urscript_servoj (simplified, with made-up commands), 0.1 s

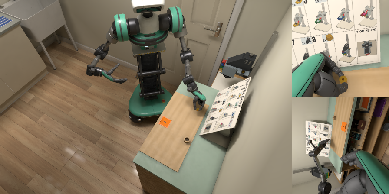R joints -10 37 30 115 115 -89 65, 347 -250 1103, -22 96 16, 71 27 -65, 96, tips 15 -12 123, 21 106 124, 4 106 125, -13 107 122, -28 104 102. L joints 33 14 -20 86 -12 -79 90, 637 236 923, 43 -20 -88, -43 -90 0, 6, tips 15 -32 124, 15 -61 126, 7 -45 63, -10 -43 56, -22 -42 51. Torso joints 317. Base. Camera 1292 -201 2064, -59 7 -81, 17 98 -4
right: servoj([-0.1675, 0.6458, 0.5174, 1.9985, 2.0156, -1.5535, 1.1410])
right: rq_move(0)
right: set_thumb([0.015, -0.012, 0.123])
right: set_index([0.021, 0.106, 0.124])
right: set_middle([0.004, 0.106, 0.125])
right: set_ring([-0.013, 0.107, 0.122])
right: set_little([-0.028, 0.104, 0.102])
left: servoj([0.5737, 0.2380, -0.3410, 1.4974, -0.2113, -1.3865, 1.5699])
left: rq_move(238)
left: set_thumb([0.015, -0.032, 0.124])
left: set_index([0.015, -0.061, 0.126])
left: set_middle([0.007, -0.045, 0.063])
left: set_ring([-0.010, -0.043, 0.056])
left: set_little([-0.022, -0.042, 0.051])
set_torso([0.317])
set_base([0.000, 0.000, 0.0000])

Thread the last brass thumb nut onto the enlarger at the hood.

right: servoj([-0.1684, 0.6454, 0.5183, 2.0003, 2.0155, -1.5533, 1.1417])
left: servoj([0.4839, 0.3021, -0.2833, 1.6530, -0.1826, -1.4461, 1.5465])
left: rq_move(255)
left: set_thumb([0.016, -0.042, 0.122])
left: set_index([0.017, -0.051, 0.123])
left: set_middle([0.007, -0.045, 0.064])
left: set_little([-0.021, -0.042, 0.051])
